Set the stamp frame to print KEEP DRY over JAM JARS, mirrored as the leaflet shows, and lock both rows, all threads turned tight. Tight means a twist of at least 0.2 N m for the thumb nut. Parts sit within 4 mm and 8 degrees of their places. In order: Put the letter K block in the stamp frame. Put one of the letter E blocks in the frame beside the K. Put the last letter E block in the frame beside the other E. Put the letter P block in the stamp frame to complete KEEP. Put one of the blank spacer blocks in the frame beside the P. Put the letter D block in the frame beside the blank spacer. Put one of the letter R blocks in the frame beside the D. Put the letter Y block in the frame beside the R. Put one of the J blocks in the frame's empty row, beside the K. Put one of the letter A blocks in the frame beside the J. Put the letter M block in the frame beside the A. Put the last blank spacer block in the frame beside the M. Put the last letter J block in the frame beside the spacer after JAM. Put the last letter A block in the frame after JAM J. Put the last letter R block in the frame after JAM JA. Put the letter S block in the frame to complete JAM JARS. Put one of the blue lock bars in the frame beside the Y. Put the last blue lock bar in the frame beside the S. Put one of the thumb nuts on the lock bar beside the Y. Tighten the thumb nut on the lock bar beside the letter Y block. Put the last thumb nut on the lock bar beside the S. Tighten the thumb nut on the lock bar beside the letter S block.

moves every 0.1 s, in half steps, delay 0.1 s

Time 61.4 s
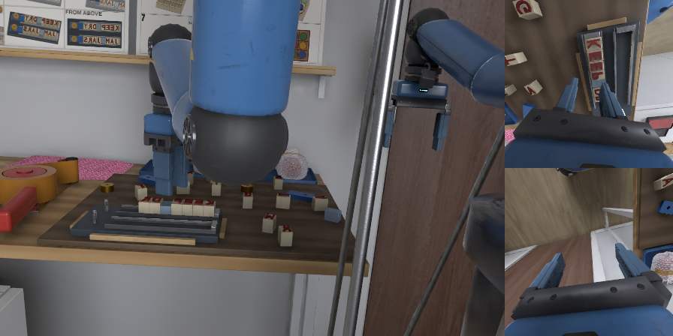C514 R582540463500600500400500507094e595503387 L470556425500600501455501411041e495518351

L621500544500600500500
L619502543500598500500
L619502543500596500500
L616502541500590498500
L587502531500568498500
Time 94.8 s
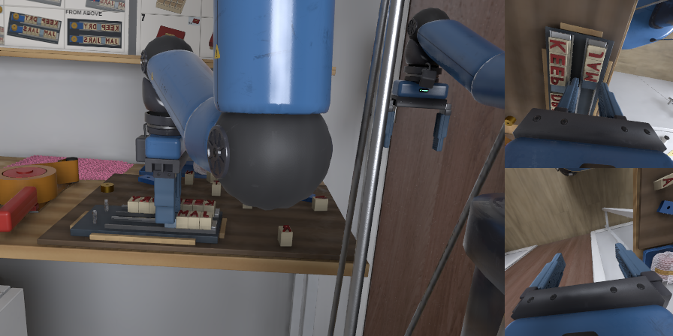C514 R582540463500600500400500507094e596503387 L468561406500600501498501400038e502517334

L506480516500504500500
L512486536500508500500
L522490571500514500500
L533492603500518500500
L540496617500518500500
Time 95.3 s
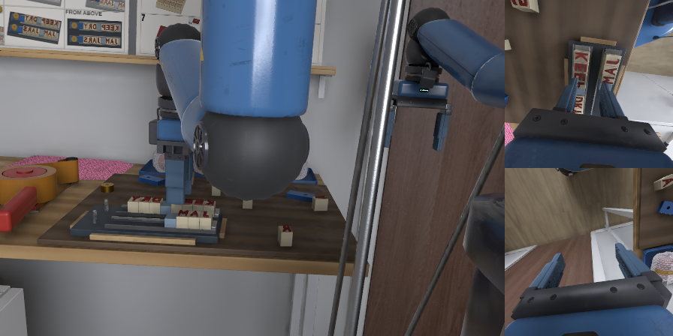C514 R582540462500600500400500507094e595503387 L472557418500600501490501400041e498518342

L540496617500514498500
L540496617500512498500
L540498617500510500500
L540500617502508500500
L540500617502506499500
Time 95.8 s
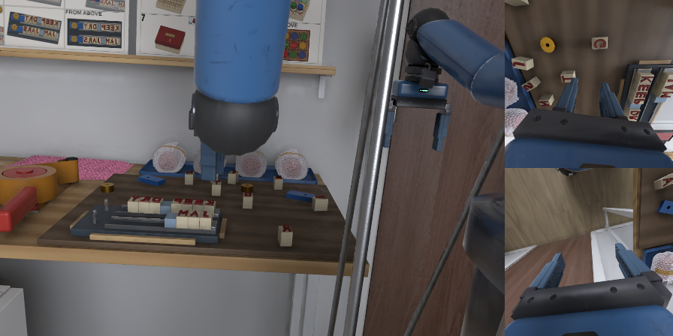C514 R582540463500600500400500507094e595503387 L483556450500600500478500402041e493515370

L538500616
L537502612502502500500
L527502583
L517500549
L507500522
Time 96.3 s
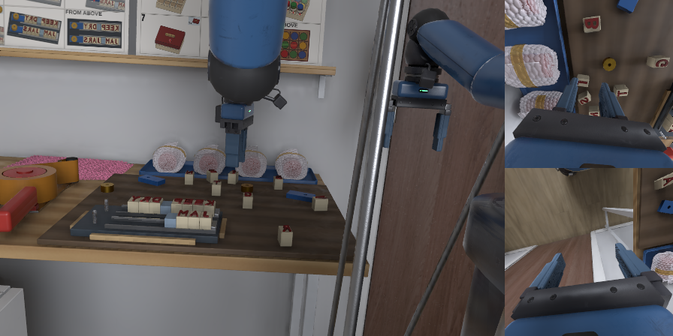C514 R582540463500600500400500507094e595503387 L493557478500600500476500403041e495502396

hold
hold
hold
L498524501
L498544501
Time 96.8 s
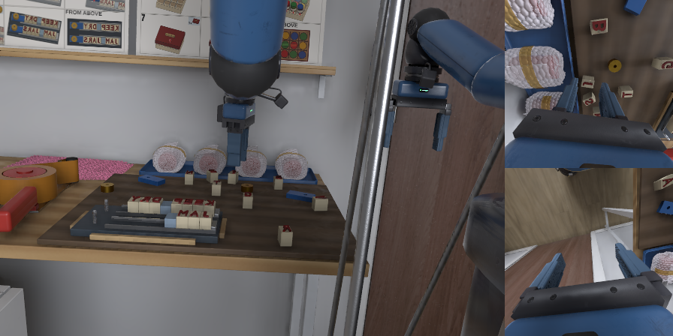C514 R582540462500600500400500507094e596503387 L493557479500600501476501403041e495501399

L500542500500498500500
L500526500500498500472
L500512500
hold
hold
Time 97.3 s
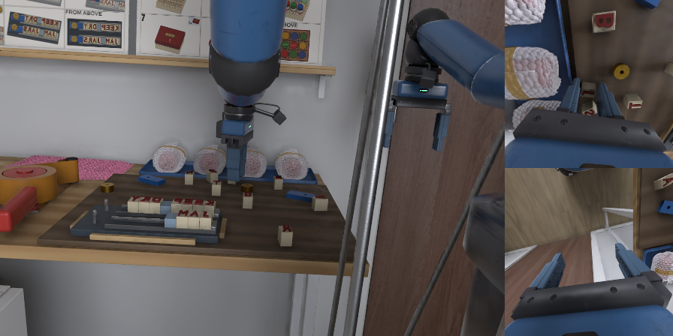C514 R582540463500600500400500507094e596503387 L493565479500600500477500403027e495500399

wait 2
L500498500
L500484498
L500468498
L500458498
L499456498500504500500
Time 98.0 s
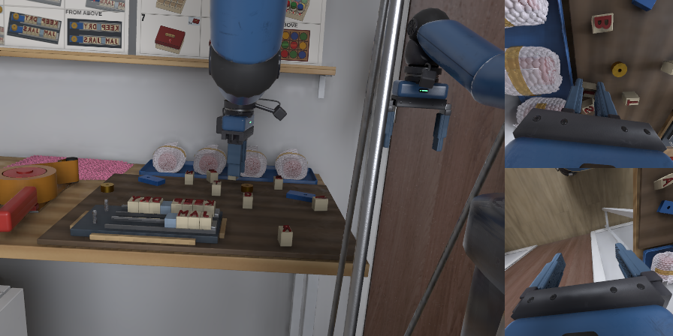C514 R582540463500600500400500507094e596503387 L493562479500600501477501403025e495501399

L495464488500516500500
L488476472498534500500
L478486445498564500500
L467494424500592500500
L462498412500604500500
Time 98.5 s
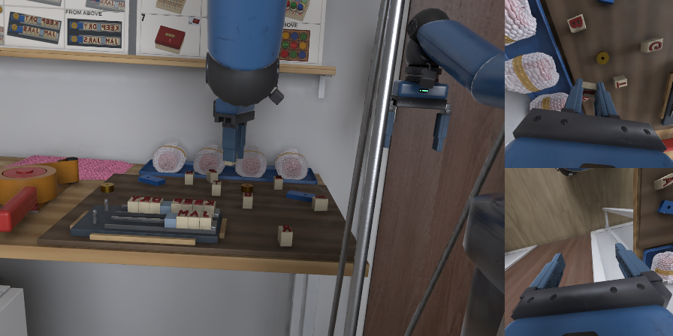C514 R582540463500600500400500507094e596503387 L490554473500600501450501413025e494504393

L464498411500604502500
L464500413500604502500
L464500413498604501500
L464500413498602501500
L463502415500602502500
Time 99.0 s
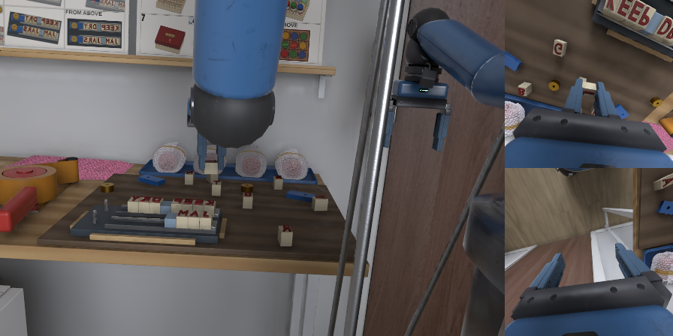C514 R582540462500600500400500507094e596503387 L480553449500600501400500494025e492514372

L464502413500600502500
L462502412500598502500
L462504412500596502500
L464504413500594502500
L466504413498592501500
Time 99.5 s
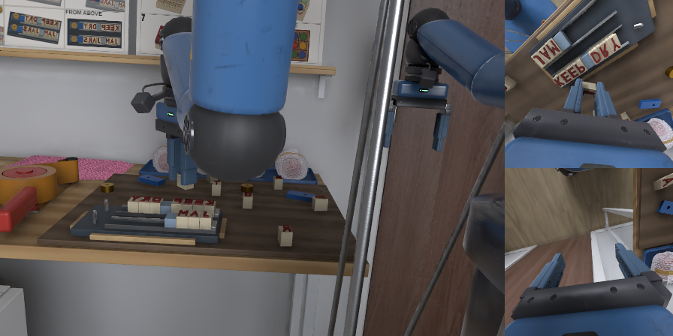C514 R582540463500600500400500507094e596503387 L470554425500600501437499578025e494518352

L467504418498588501500
L474504438500564502500
L482502463500538502500
L492502484500518502500
L497500495500506500500
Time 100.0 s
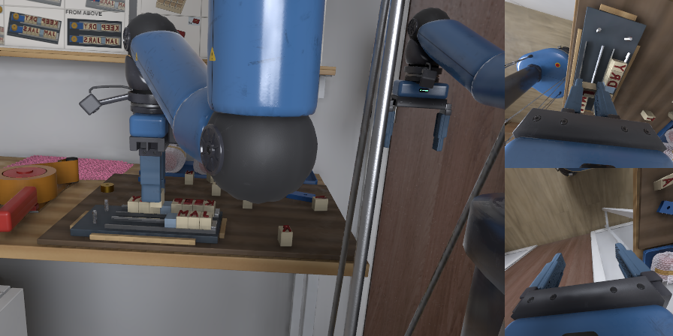C514 R582540462500600500400500507094e596503387 L462554407500600501499499600025e500518340

L500500500
hold
L500502500
L502518499
L504536499
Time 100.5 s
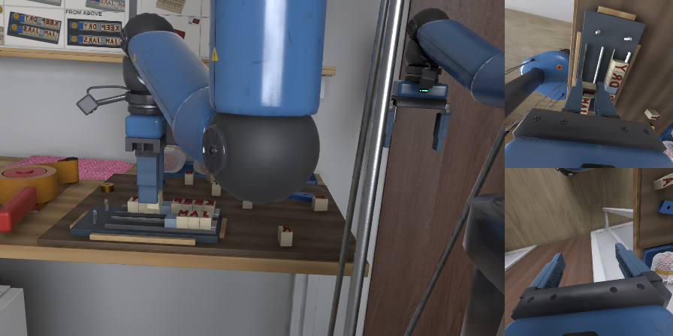C514 R582540463500600500400500507094e596503387 L462555406500600501502499600025e500518339

L504536501
L504528501
L508518500
L510508500
L506502499
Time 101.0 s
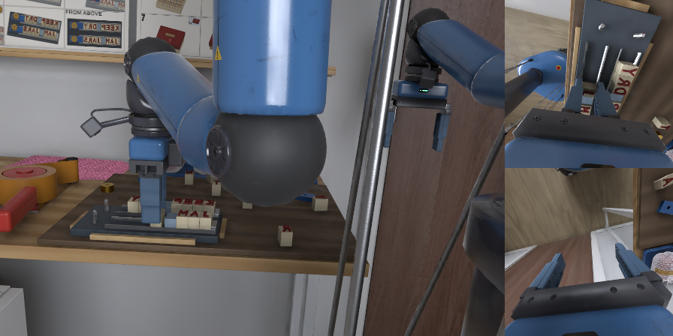C514 R582540463500600500400500507094e595503387 L463563406500600501501499600025e501517337

L504502499500500500513
hold
hold
hold
hold
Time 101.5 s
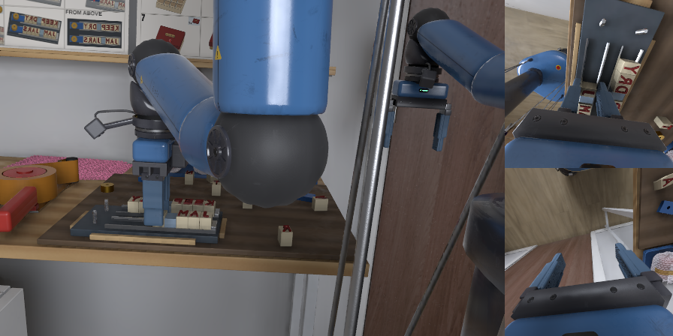C514 R582540463500600500400500507094e595503387 L464563406500600501501499600038e502517336

L500498500
hold
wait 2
L500492500
L500482500500500500503
L500478500
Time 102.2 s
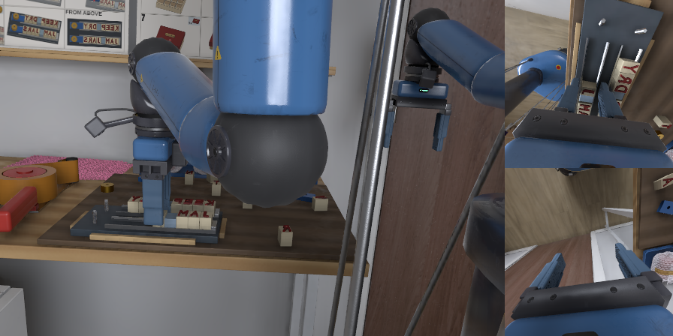C514 R582540463500600500400500507094e596503387 L464562406500600501501499600038e501517337

L502478500500498500500
L517482508500490500500
L535484517500478500500
L568490533500458500500
L597494548500440500500
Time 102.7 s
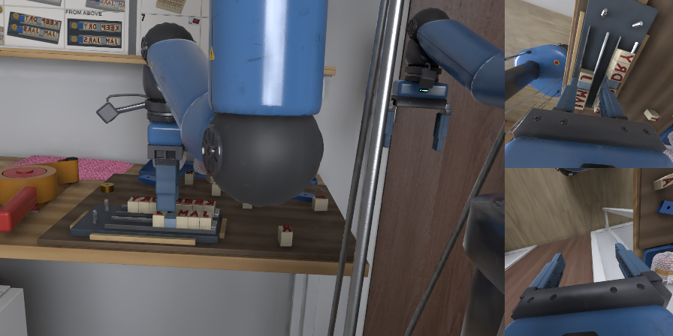C514 R582540463500600500400500507094e595503387 L470557409500600501488499599041e500517337

L608496553500432498500
L610498554500430498500
L608498553500426498500
L607498553501424496500
L608500553501420496500
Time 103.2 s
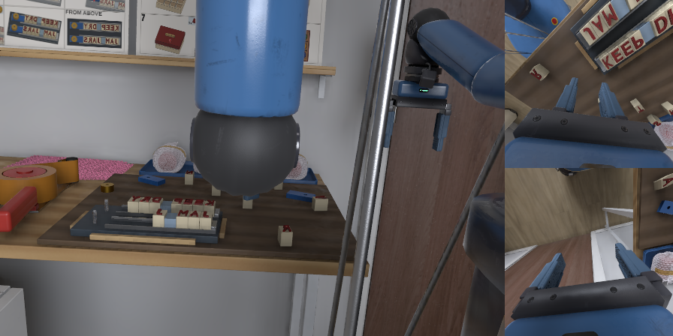C514 R582540463500600500400500507094e595503387 L499556423499600500430499571041e497518344

L608502553500418498500
L608502555500414498500
L608502555500412498500
L590502545500426498500
L561502529501448496500
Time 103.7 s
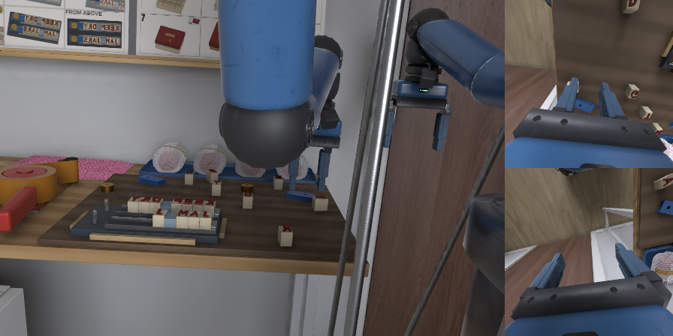C514 R582540463500600500400500507094e595503387 L529557438499600500400499500041e502516363

L531500516501472496500
L509498504500490498500
L500500500
hold
hold
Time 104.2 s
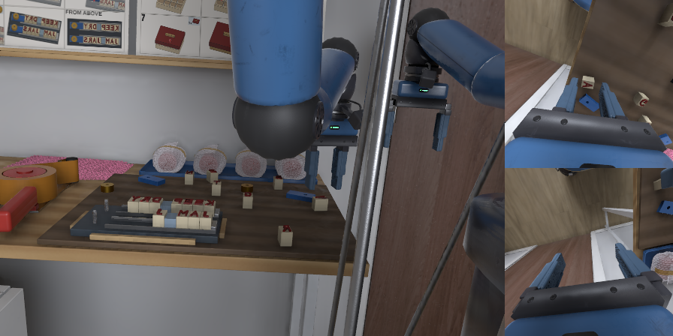C514 R582540462500600500400500507094e596503387 L535557441500600500402500481041e506515368

L502514500
L501536502
L500544502500502500500
L498534500502502500471
L498518500
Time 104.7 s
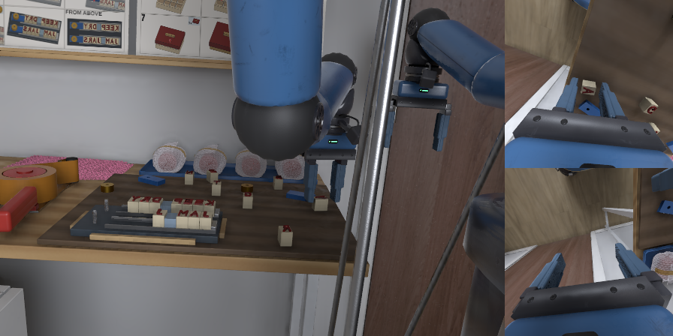C514 R582540463500600500400500507094e596503387 L535564441500600500402500482041e505515367

hold
hold
hold
hold
hold
L500490500
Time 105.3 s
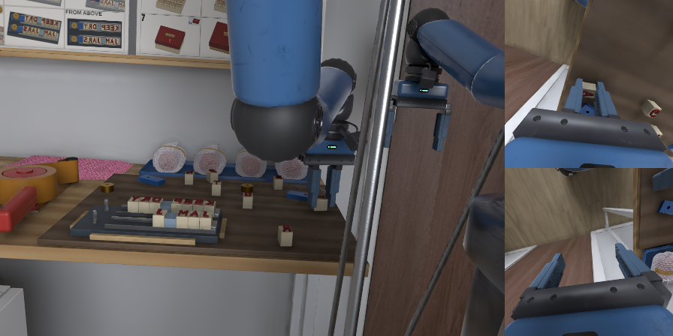C514 R582540463500600500400500507094e596503387 L535566441500600501402500482025e505515367

L500474500
L500462500
L500456498
L491460494498506500500
L476470488498518500500
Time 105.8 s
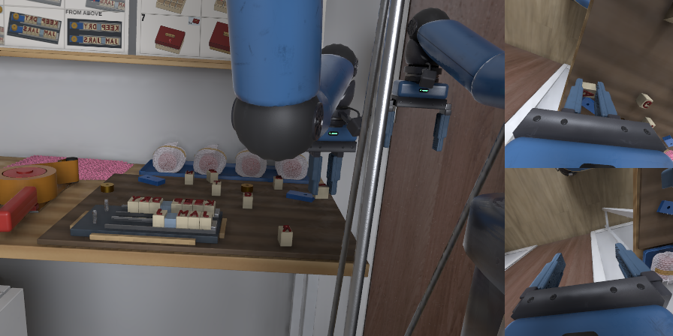C514 R582540463500600500400500507094e596503387 L535558441500600501402500482025e505515368

L448482477500540500500
L416492463500564502500
L398496453500576502500
L395496450500576502500
L394498452500574502500
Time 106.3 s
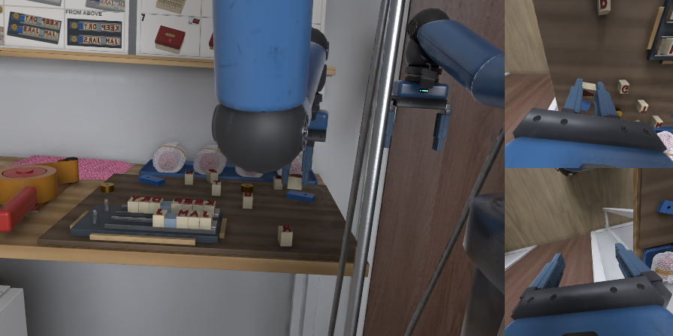C514 R582540463500600500400500507094e596503387 L518554434501600501404500527025e500517358

L394500452500572502500
L396500452501570502500
L396502454501566502500
L394502454499564504500
L392502451499562504500
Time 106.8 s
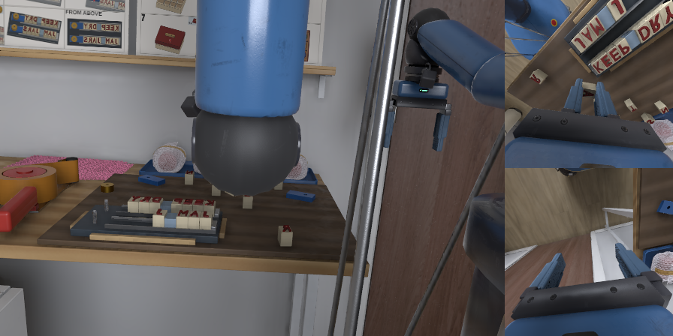C514 R582540463500600500400500507094e596503387 L489553421501600501442500581025e497518344

L392504451500562502500
L394506454500560502500
L413504460499548504500
L443502474499532504500
L468502486500518502500
